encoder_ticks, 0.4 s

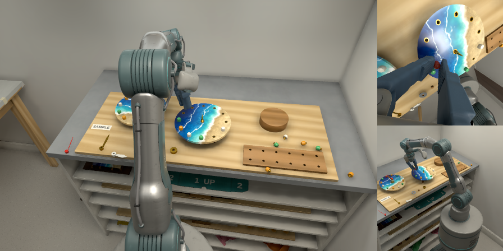R joints -9 28 85 -12 83 -122, 555 34 121, -23 -25 -94, -68 -65 33, 14. Torso joints 49. Base. Camera -201 -171 789, 68 19 -71, 21 -98 -5
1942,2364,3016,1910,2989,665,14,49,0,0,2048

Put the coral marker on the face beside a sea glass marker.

1919,2401,3007,1900,2979,629,11,49,0,0,2048
